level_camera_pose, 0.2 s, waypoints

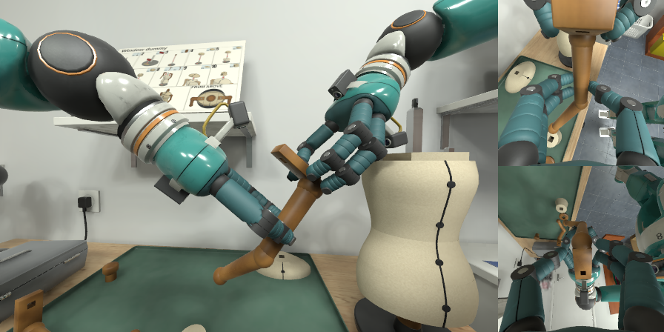R 75 14 208, -63 76 -15, 22 -2 -98, 43, tips 0 -30 145, 12 30 146, -12 30 146. L 32 77 194, 75 64 16, 22 0 -98, 18, tips 0 18 144, 12 -17 146, -12 -16 146. Base. Head -12 2. Camera 1115, 0 3 100, 100 0 0
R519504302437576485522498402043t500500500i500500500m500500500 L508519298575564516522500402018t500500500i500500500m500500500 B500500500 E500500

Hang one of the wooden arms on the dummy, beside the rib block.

R519504302437576485522498402035t500505500i500495500m500496500 L508519298575564516522500402003t500471485i500524489m500524489
